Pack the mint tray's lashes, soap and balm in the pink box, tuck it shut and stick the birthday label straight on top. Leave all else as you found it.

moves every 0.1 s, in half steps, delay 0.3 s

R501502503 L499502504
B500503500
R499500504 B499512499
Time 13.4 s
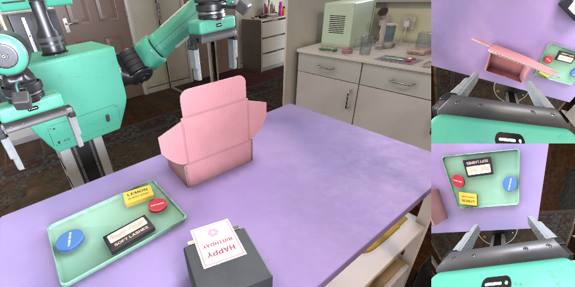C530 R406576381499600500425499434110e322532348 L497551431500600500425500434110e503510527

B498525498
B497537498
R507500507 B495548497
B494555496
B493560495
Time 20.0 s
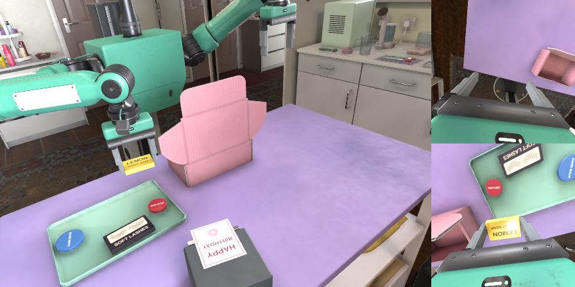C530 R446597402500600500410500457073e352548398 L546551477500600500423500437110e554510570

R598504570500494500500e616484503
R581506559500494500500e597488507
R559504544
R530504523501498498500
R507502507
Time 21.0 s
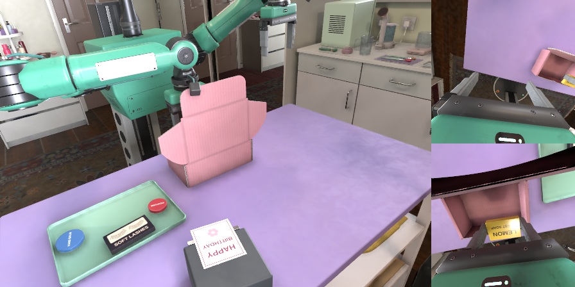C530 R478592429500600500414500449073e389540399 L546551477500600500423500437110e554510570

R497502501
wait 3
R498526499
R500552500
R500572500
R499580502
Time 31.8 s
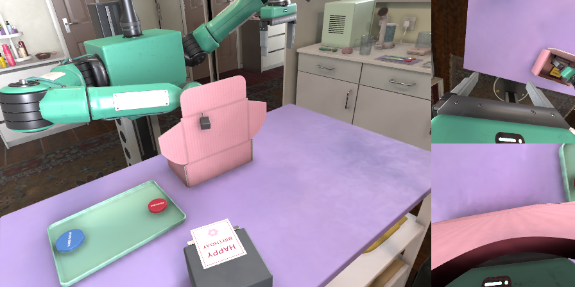C530 R487618419513597478414500449100e393552397 L546551477500600500423500437110e554510570

hold
hold
hold
hold
hold
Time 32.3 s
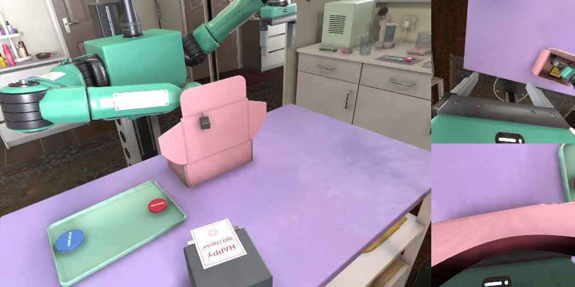C530 R487618419514596478414500449107e393552397 L546551477500600500423500437110e554510570

hold
R499468502
R498434503500502500500
R493410503
R482406502502506501497
R441422502504524501500
R400450503507540500496e422470498
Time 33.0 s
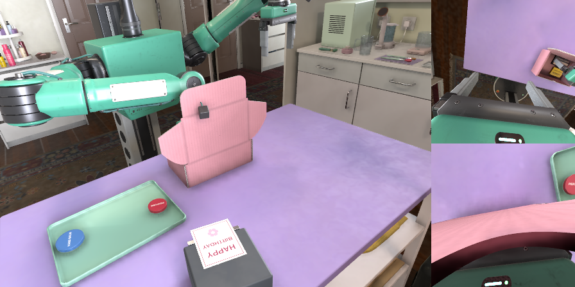C530 R487609419513596477414500449107e393549398 L546551477500600500423500437110e554510570

R376472499509550501500e403482498
R369484491511556502496e393492501
R373496470512560501500
R383506448512560501497
R399512425510558499500
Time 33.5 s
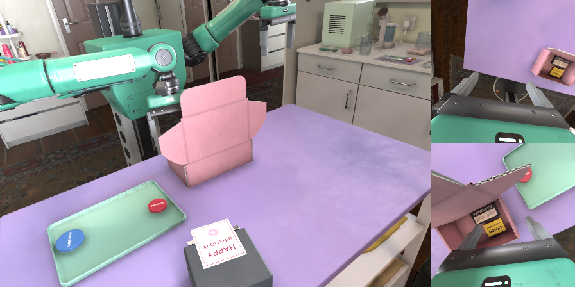C530 R465592419506598479402502478096e377540398 L546551477500600500423500437110e554510570

R411518409511556498497
R423520400509554497500e423522518
R428522396508554496497e437518518
R430520396508552496500e448520516
R430520396508552496496e459518514
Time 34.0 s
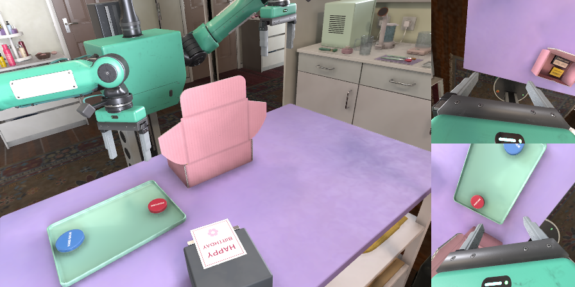C530 R438594399499599489405502532090e347546400 L546551477500600500423500437110e554510570

R432520397508552496500
R435520399505550496500
R444516414504542498500
R459512436504532498500
R477506466501518498500
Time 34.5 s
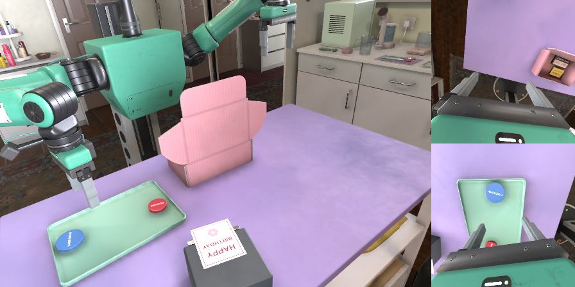C530 R419600370499600498432501574083e332552404 L546551477500600500423500437110e554510570

hold
hold
hold
hold
hold
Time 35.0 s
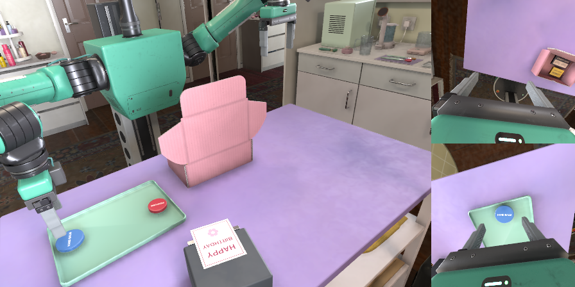C530 R412602358500600500449500586083e330554405 L546551477500600500423500437110e554510570

R502500504
hold
R502500504
hold
hold
hold
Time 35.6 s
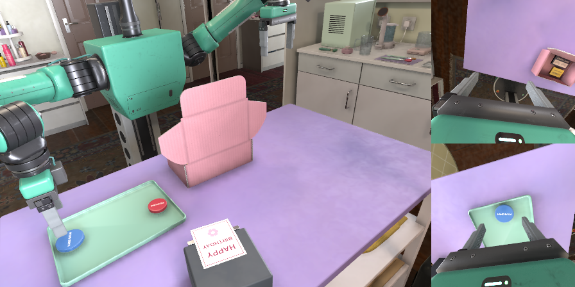C530 R412602359500600500448500586083e330554405 L546551477500600500423500437110e554510570

R498522503500500500495
R497546505500500500492
R496560507
R497560505e501510498
R498552503e500502500
R501540503e504504498
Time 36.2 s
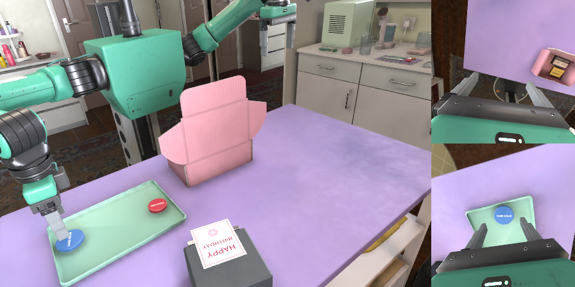C530 R412607359500600500448500586075e330556405 L546551477500600500423500437110e554510570

R501522503
hold
hold
hold
hold
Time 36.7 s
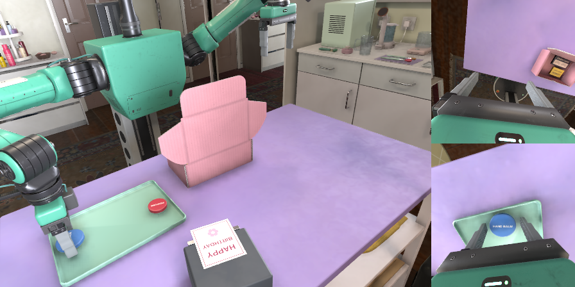C530 R412619360500600500448500586075e329558405 L546551477500600500423500437110e554510570

R500500500500500500480
hold
hold
hold
hold
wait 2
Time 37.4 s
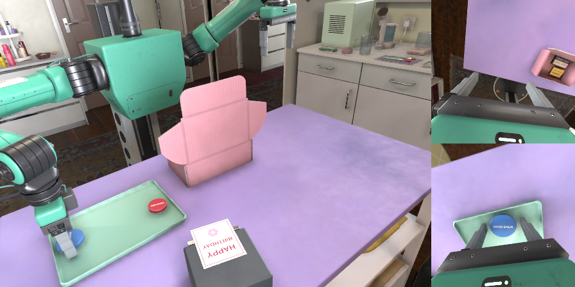C530 R412619359500600500448500586075e329558405 L546551477500600500423500437110e554510570

hold
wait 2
R501470506
R507442512
R525436541
R546446572
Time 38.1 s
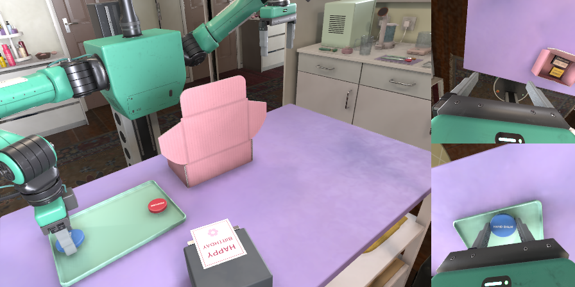C530 R412618359500600501448500586057e329558405 L546551477500600500423500437110e554510570

R560458591
R566466599e532476488
R565472601e538472487
R566472602
R568472601
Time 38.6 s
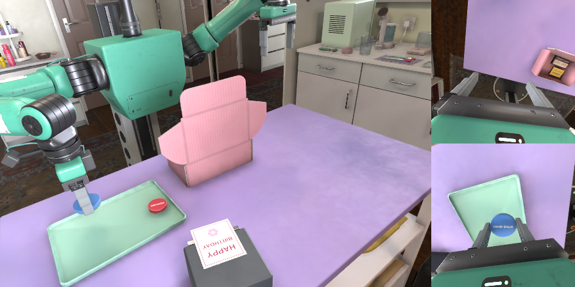C530 R422603375500600500448500586057e331554404 L546551477500600500423500437110e554510570

R568472601
R570474597e572466483
R575476593e582460485
R584480587
R592486578
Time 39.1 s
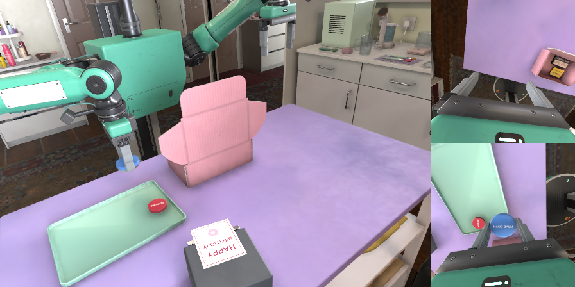C530 R440596402500600500448500586057e344548400 L546551477500600500423500437110e554510570

R599490568500502500500
R604496560
R610500552e621480509
R611504546e620482518
R611504543e619490524
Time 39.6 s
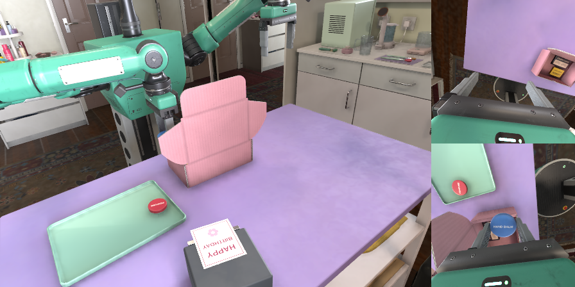C530 R464591424500600499449500586057e371540398 L546551477500600500423500437110e554510570

R606504540e611496528
R589504533e591494530
R565504525
R535502512
hold
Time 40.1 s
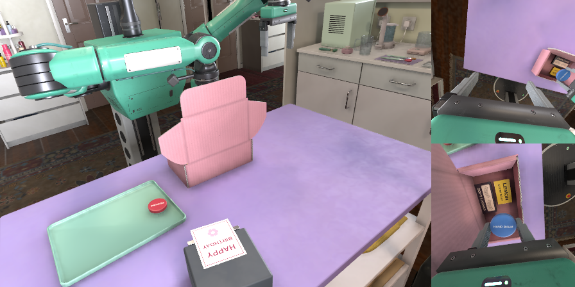C530 R494592437499600500449500586057e403537403 L546551477500600500423500437110e554510570

hold
R496500499
hold
hold
hold
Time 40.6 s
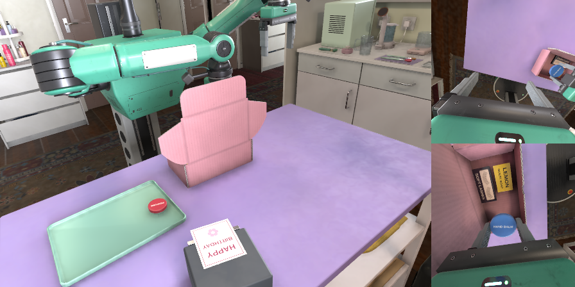C530 R500592439500600500449500586057e412536407 L546551477500600500423500437110e554510570

R494502498
hold
hold
hold
R498524499
R498552499
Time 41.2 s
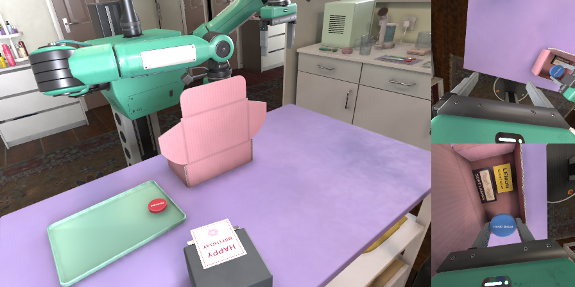C530 R500592439500600500449500586057e412536406 L546551477500600500423500437110e554510570

R498572499
R499580502
R499578502
R497568501
R497552501
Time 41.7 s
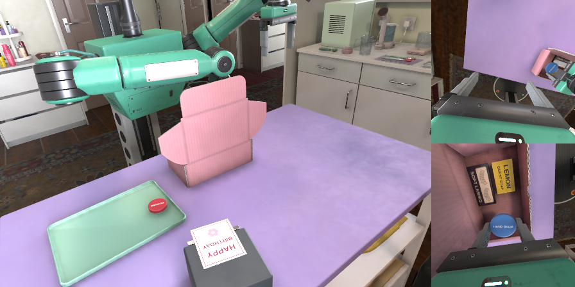C530 R500604439500600500449500586057e412541405 L546551477500600500423500437110e554510570

R497538501
R500520500
R497508501500500500507
R497502501
hold
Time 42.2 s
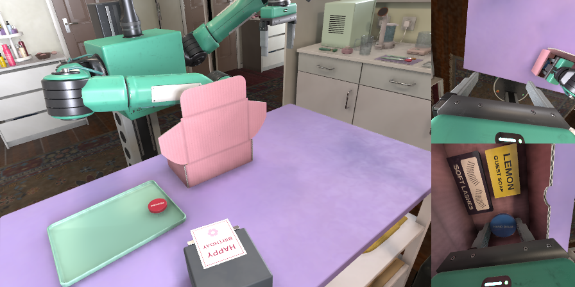C530 R500618439500600500449500586057e414550404 L546551477500600500423500437110e554510570

hold
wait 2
R497468501 L492512483491522499491
R497434501 L486524464482544495480
R497412501e491450506 L482530454477554494500
R488406499501500498496e484446506 L482530452476556496490
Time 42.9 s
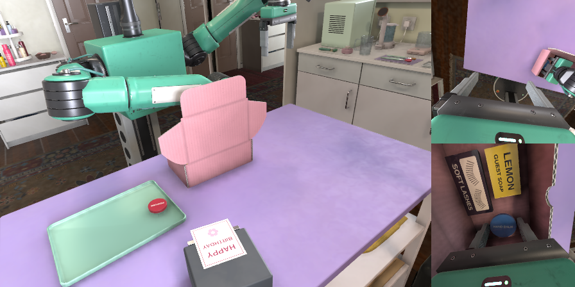C530 R500618439500600500449500586064e414550404 L546551477500600499421500438110e554510570

R460408488502500497500 L482532452475558498500e517532489
R430420475503500495496 L482530452474558499490e517534489
R408432465506500492500 L478530449474558502500e519538486
R399442461506500492495 L477530451476556503489
R394444460506500492500 L480532451476556503500
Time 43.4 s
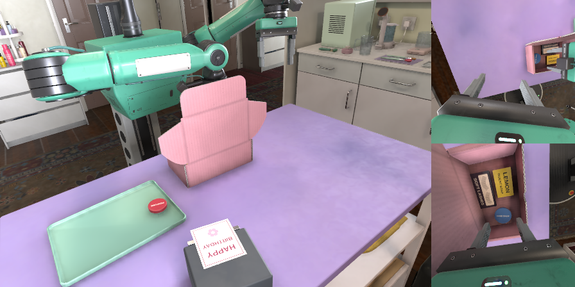C530 R495594437502600501449500586056e408539404 L542559464497597478401494486071e558517568

R396446462506500492496 L482532452475558505490
R396446462506500492500 L481530453476558508500e514552468
R398448458506500492493 L480530455477556509490e509550461
R410450444507500490500 L481530453479556510500e507552454
R431456427508500488493 L482530454478558512491e503556445
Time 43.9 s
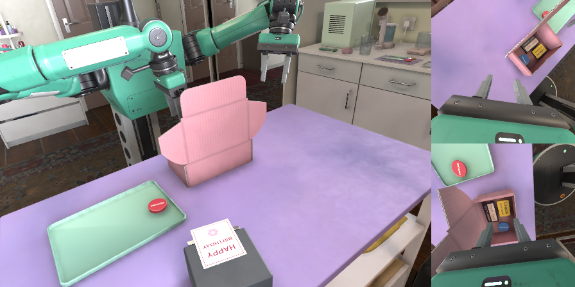C530 R471579427510599505449500586047e376536399 L538567452480591464407494536049e563530563

R485480411509500487500 L485530458479556513500e499554444
R538506407508500488500 L487526465482548512500
R561520423504500491500 L494516479488528507500
R556520449502500494500
R532512478501500496500 L497498505
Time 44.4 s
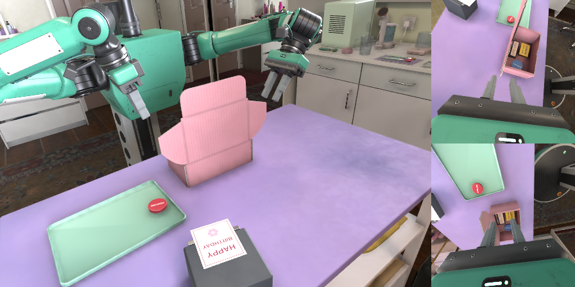C530 R454568406522597513449500586033e351541400 L533575438449579466442498582030e565545551

R511504495499500497497
Re506488502 L498500503500500500500
hold
hold
hold
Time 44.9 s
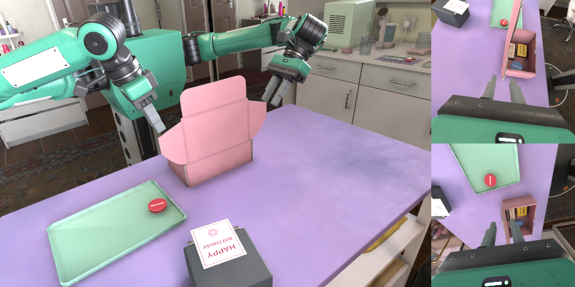C530 R463571396526595515449500586030e359544398 L532576436445577467449500586030e565549547

hold
hold
hold
R499502504
R501502506 L499502504
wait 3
